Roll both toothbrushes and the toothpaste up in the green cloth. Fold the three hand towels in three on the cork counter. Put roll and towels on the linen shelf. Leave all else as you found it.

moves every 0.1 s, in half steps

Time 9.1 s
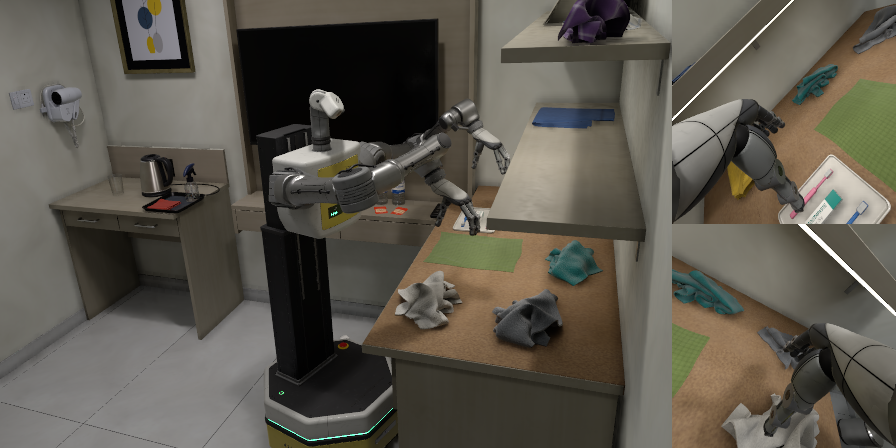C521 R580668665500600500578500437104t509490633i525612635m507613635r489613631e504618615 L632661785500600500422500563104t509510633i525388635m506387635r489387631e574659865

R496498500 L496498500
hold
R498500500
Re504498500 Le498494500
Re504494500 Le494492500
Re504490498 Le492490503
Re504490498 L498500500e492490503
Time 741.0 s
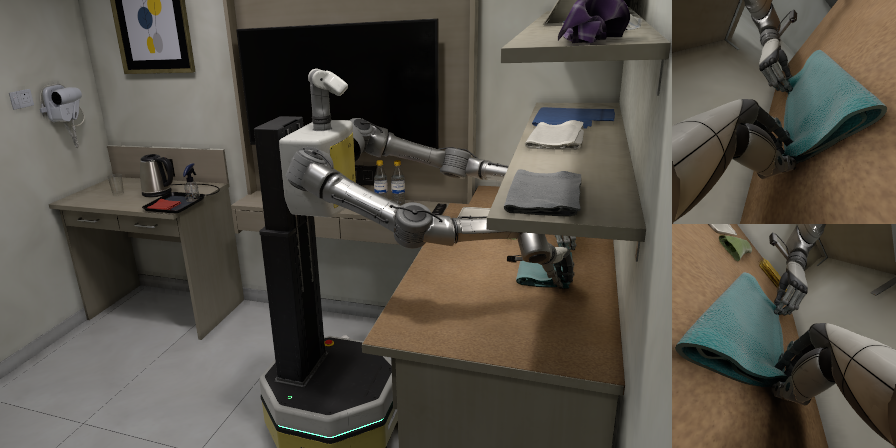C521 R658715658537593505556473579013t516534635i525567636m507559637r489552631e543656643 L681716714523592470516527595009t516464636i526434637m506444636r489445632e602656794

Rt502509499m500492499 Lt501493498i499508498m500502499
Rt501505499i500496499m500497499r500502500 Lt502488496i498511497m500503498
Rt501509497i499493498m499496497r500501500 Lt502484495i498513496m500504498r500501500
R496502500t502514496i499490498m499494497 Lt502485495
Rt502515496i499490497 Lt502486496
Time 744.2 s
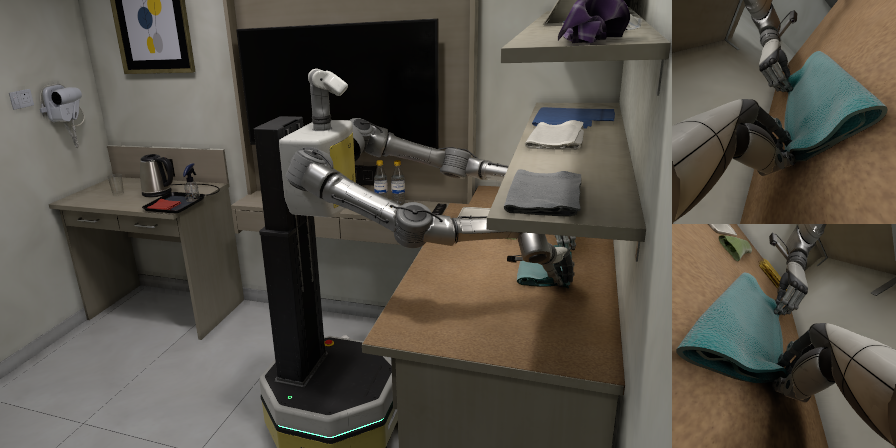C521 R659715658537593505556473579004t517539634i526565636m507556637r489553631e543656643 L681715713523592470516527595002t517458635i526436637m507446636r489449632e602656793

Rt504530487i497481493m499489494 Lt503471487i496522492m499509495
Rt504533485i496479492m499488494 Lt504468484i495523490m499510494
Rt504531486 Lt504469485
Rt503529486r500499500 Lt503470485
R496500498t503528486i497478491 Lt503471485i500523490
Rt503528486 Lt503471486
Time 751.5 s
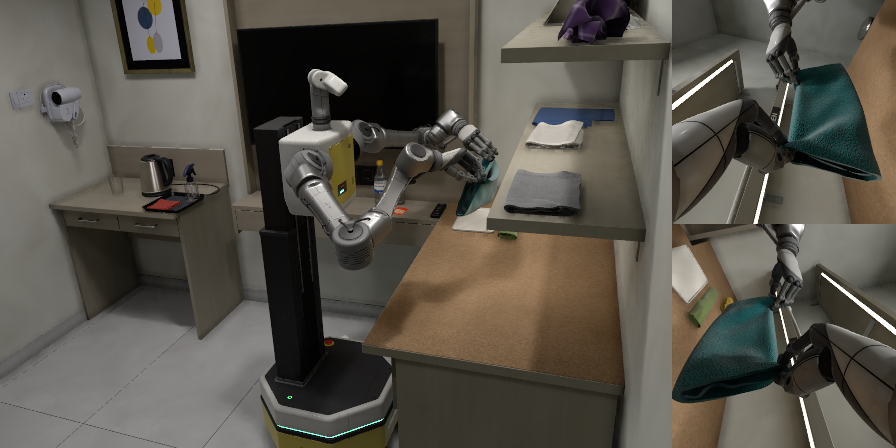C521 R598636683577562486548459578000t518549632i527565637m505546632r489552631e500652607 L621636737565562457520540589000t518454633i520437636m505451633r489449632e584647862

R492430503500500496500t503525487 L492430501t503472486
R494436500500500496500t503525487 L494434500498500498500t503472486
R498438498t503525487 L498438498t503472486
R502438494498500498500t503525487 L502438494500500496500t503472486
R505436490t503525487 L505436492t503472486
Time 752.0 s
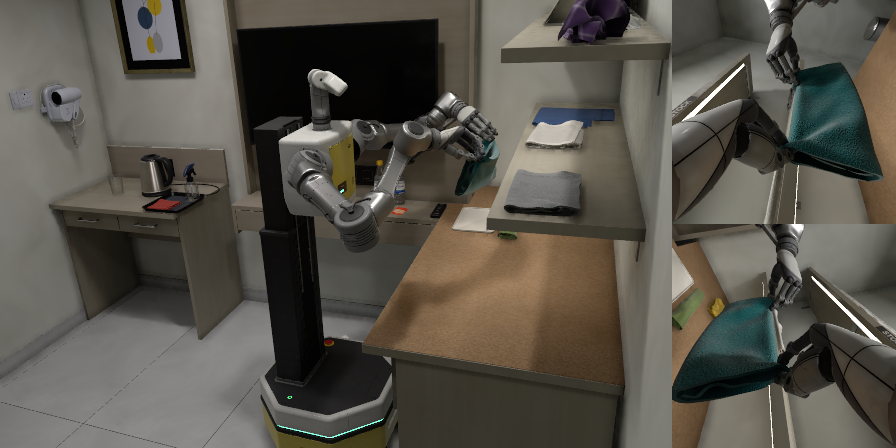C521 R598620683578560485547459578000t518549632i527565637m505546632r489552631e504639605 L620620737566561456521541589000t518454633i520437636m505451633r489449632e587635860

R507436487500500498500t503525487 L509434487t503472486
R509434483t503525487 L509436485498500498500t503472486
R511436481500500496500t503525487 L511438481t503472486
R513438481t503525487 L512440479t503472486
R512442479t503525487 L512442479t503472486
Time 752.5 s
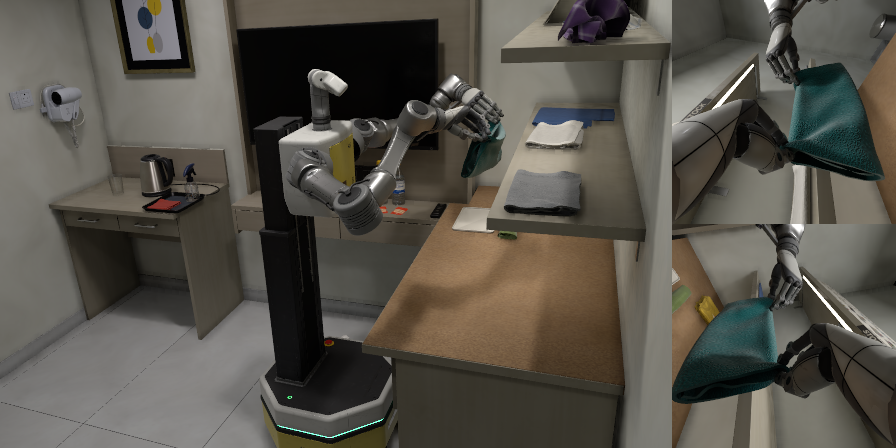C521 R601604678579559485546459579000t518549632i527565636m505546632r489552631e505627605 L624604733567560456521541589000t518454633i520437636m505451633r489449632e592625854

R512446477t503525487 L512446479500500498500t503472486
R512452477500500498500t503525487 L512452479498500496500t503472486
R512458477t503525487 L512458477t503472486
R510466477498500498500t503525487 L510466477t503472486
R508472475t503525487 L508472475500498498500t503472486
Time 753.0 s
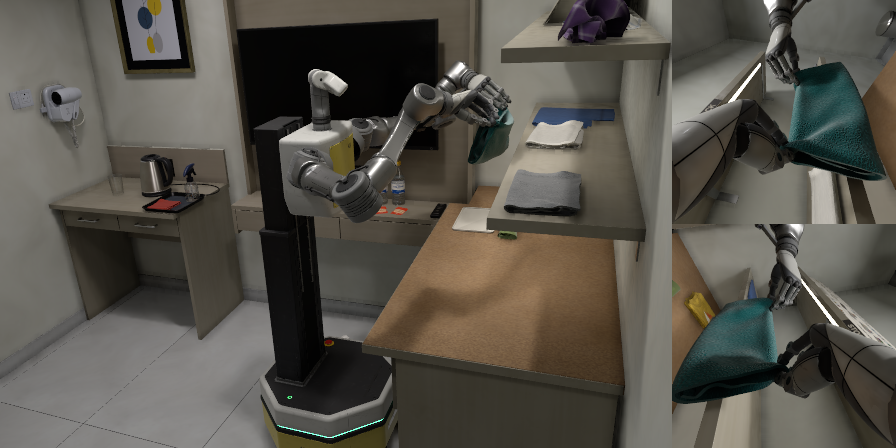C521 R605593672580558485545459579000t518549632i527565636m505546632r489552631e504619605 L628593727568559456522541588000t518454633i520437636m505451633r489449632e597619845

R506476473500500496500t503525487 L506476473t503472486
R506476469t503525487 L506476469500500498500t503472486
R503478466t503525487 L506478467498500496500t503472486
R503478464t503525487 L505480465t503472486
R505480464498502498500t503525487 L503482464t503472486
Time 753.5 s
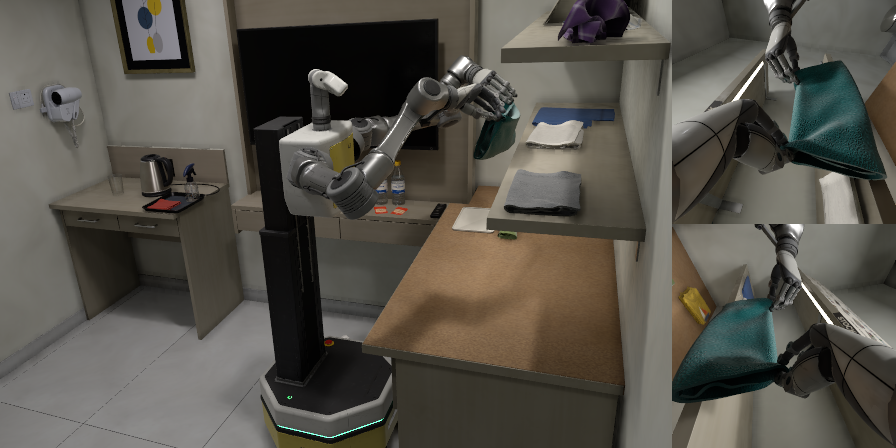C521 R607587664581557485545458579000t518549632i527565637m505546632r489552631e501616604 L630587718569557456522541588000t518454633i520437636m505451633r489449632e601616836

R505482465t503525487 L505482464t503472486
R505486465500500496500t503525487 L505486465500500498500t503472486
R507488465t503525487 L508488467498500496500t503472486
R511492465500500498500t503525487 L510490469t503472486
R514492469498500498500t503525487 L514494469t503472486
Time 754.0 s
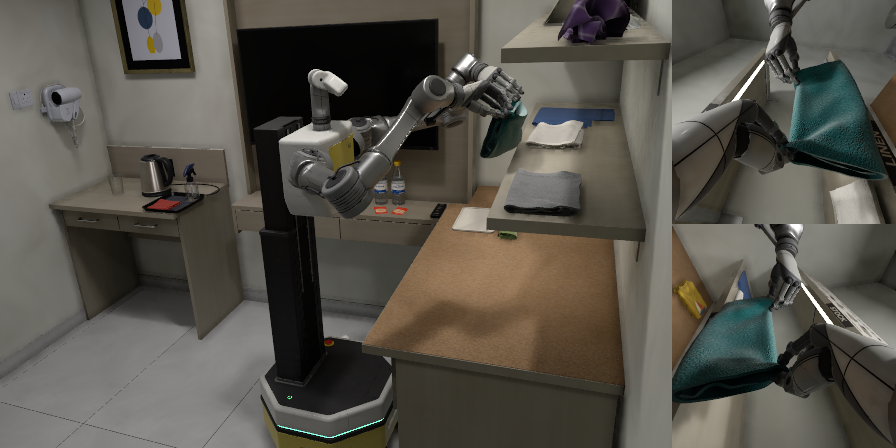C521 R610584655582555484544458579000t518549632i527565637m505546632r489552631e498615603 L632584709570556455523542588000t518454633i520437636m505451633r489449632e604615826

R520494470t503525487 L520496470500500498500t503472486
R526496470498502496500t503525487 L526496468498500496500t503472486
R530498470t503525487 L530496470498500494500t503472486
R530498470498500496500t503525487 L532498470t503472486
R526496474t503525487 L526498476498500496500t503472486
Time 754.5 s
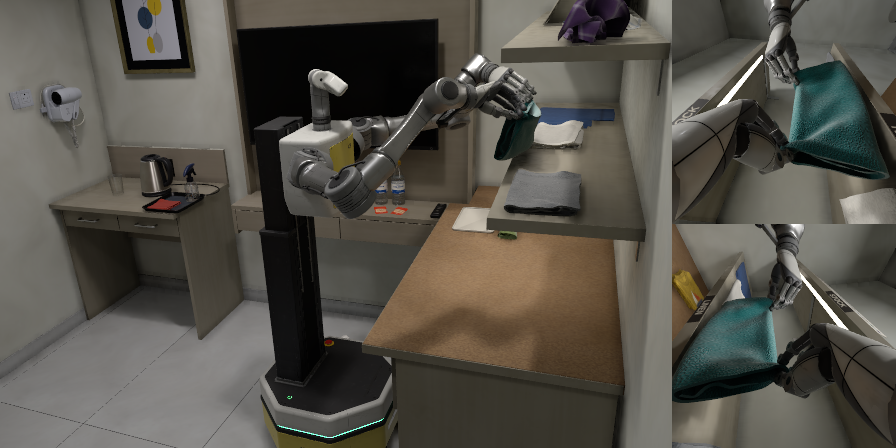C521 R617583646583553483543458580000t518549632i527565636m505546632r489552631e500616604 L640584700571554455524541588000t518454633i520437636m505451633r489449632e606615817

R519496481500500496500t503525487 L519496483t503472486
R509496491t503525487 L509496491t503472486
R502496498t503525487 Lt503472486
Rt503525487 Lt503472486
Rt503525487 Lt503472486
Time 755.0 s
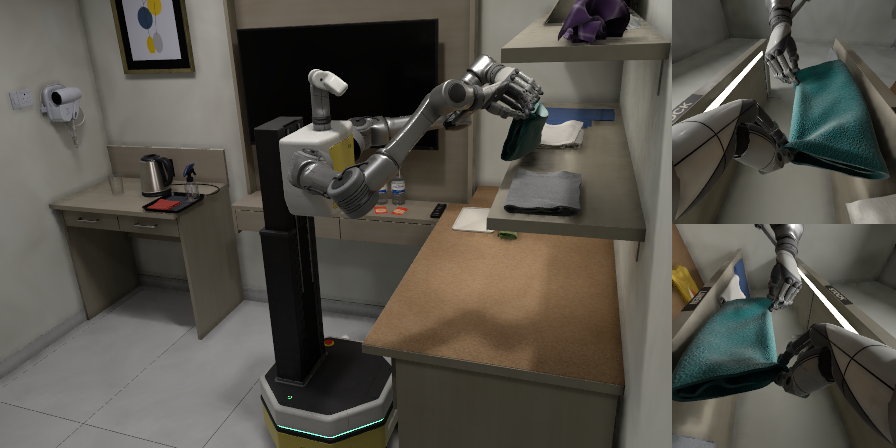C521 R620583643584552483542457580000t518549632i527565636m505546632r489552631e502616604 L643583697572553454525542587000t518454633i520437636m505451633r489449632e606615814

Rt503525487 Lt503472486
Rt503525487 Lt503472486
R498500502t503525487 Lt503472486
R500500502t503525487 L500500504t503472486
Rt503525487 Lt503472486
Rt503525487 Lt503472486
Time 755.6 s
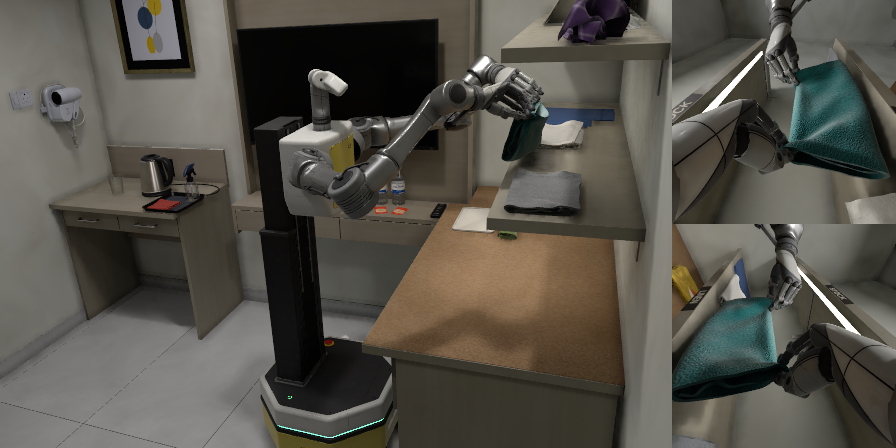C521 R621583643584552483542457580000t518549632i527565637m505546632r489552631e502616604 L643584697572553454525542587000t518454633i520437636m505451633r489449632e606615814

Rt503525487 Lt503472486
Rt503525487 Lt503472486
Rt503525487 Lt503472486
R498498502t503525487 L500498502t503472486
R504498500t503525487 L504498500500500498500t503472486
R510500497t503525487 L510500497t503472486
R521500492498500498500t503525487 L521500492t503472486
R529502488t503525487 L531502488t503472486
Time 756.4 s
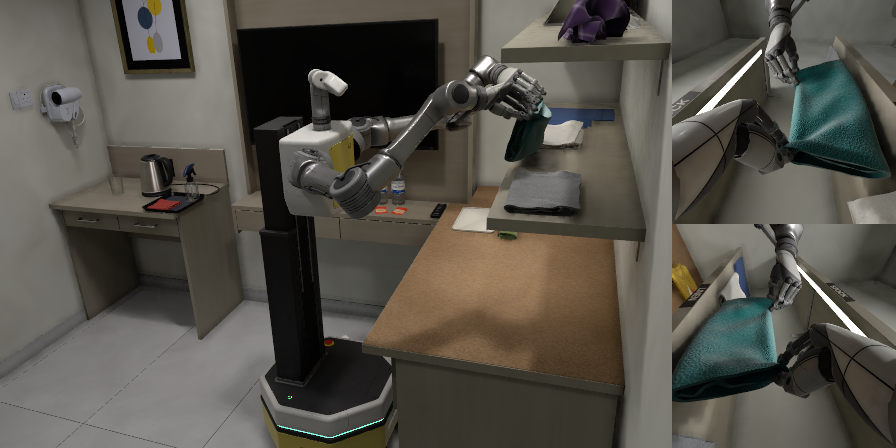C521 R623584642584552483542457580000t518549632i527565637m505546632r489552631e504617605 L646584696572552454525542587000t518454633i520437636m505451633r489449632e606615813

R535502483t503525487 L535502485498500498500t503472486
R537504483500502498500t503525487 L537504485t503472486
R535502485t503525487 L535504487t503472486
R533504489t503525487 L533504487t503472486
R531506490t503525487 L531510490500500498500t503472486
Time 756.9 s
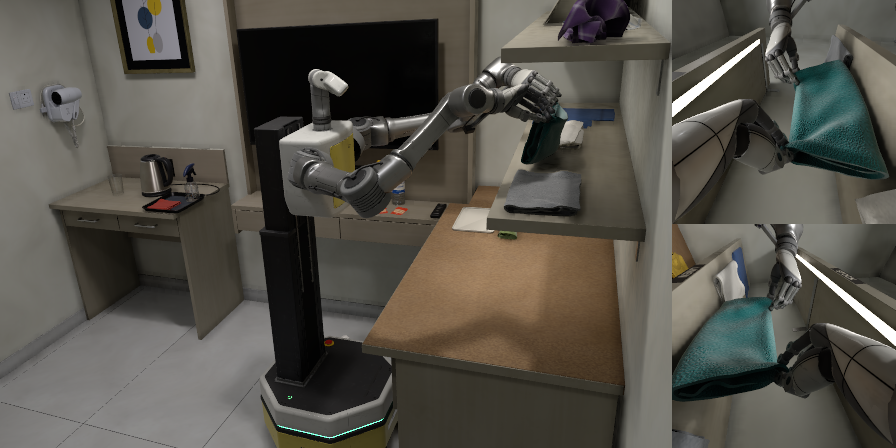C521 R633585638584551483542457580000t518549632i527565637m505546632r489552631e510617608 L656585692572552454525542587000t518454633i520437636m505451633r489449632e607616808

R531512490t503525487 L531512490t503472486
R531516488t503525487 L533516489t503472486
R531518488t503525487 L531518490t503472486
R531518488500500500500t503525487 L529518490t503472486
R529516490500500502500t503525487 L529516490500498502500t503472486
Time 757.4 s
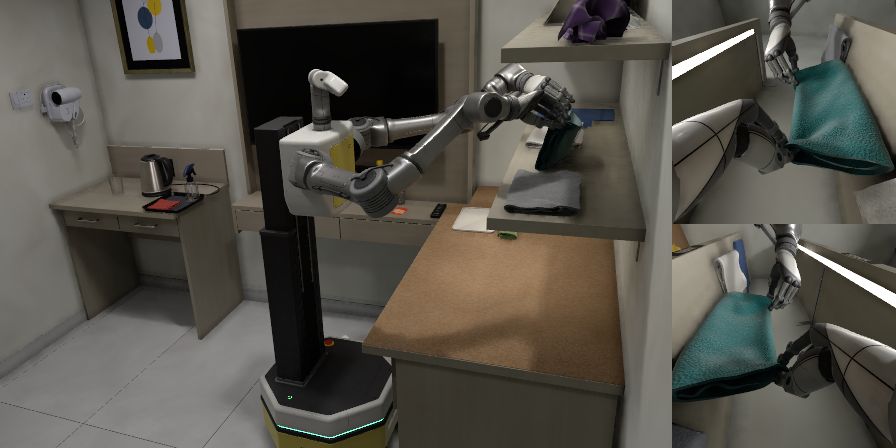C521 R642590634584551483542457580000t518549632i527565637m505546632r489552631e516619611 L664590688572551454526542587000t518454633i520437636m505451633r489449632e607617804

R529516490500500502500t503525487 L529518490500498504500t503472486
R527518490500500504500t503525487 L529520490502500504500t503472486
R527520490502500506500t503525487 L527520492502500504500t503472486
R525518490502500506500t503525487 L525518492502500506500t503472486
R525520492502500506500t503525487 L523520492502500506500t503472486
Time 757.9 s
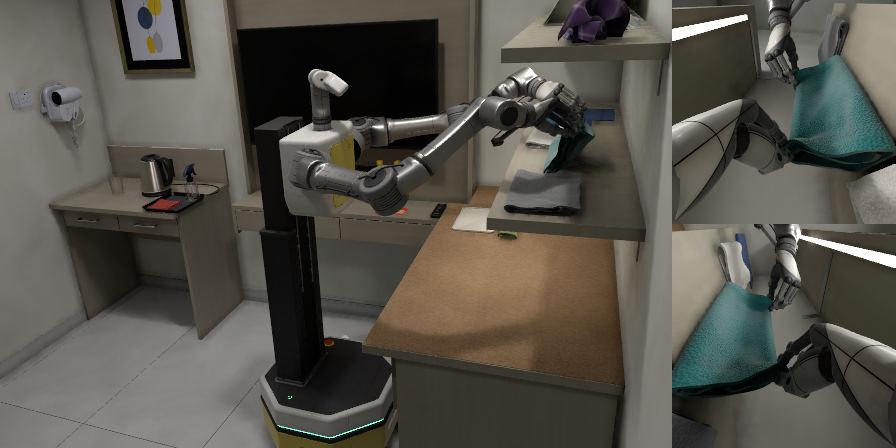C521 R650595631582555484543458580000t518549632i527565637m505546632r489552631e522619615 L672596685570555455524542588000t518454633i520437636m505451633r489449632e607617799

R523520492t503525487 L523520492502500506500t503472486
R521520492500500506500t503525487 L523520492502500506500t503472486m500505498
R521520492500500506500t503525487 L523520492502500506500t503472486
R521520492503500508500t503525487 L522520494502500506500t503472486
R519522493503500508500t503525487 L520522495502500506500t503472485
